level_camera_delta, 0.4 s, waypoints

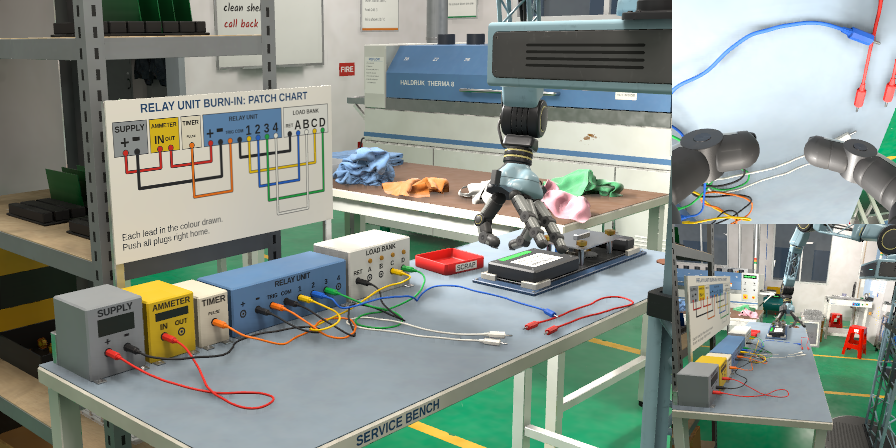R 344 439 1800, -18 94 -28, 60 -12 -79, 31, tips 0 -29 158, 30 124 157, 0 24 160, -30 125 157. Base. Camera 571, 0 21 98, 100 1 0

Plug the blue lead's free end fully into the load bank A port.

R530503511500495499493t500505500i500501500m500498500r500500499 B500500500
